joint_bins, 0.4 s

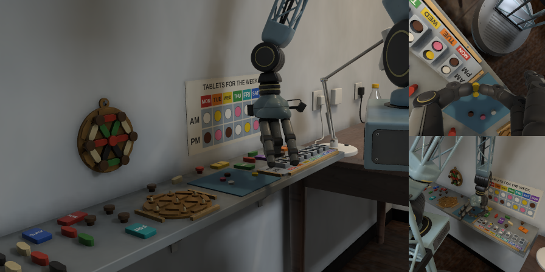R joints 60 31 34 138 -29 26 -117, 416 -172 52, -7 13 -99, -45 88 14, 10, tips 0 -20 158, 30 106 171, 0 14 160, -30 106 171. Torso joints 489. Camera 169 947 340, 37 -91 -19, -93 -37 -4

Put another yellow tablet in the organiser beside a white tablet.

164 132 127 118 124 137 94 0 128 128 128 128 128 128 128 128 128 128 128 128 128
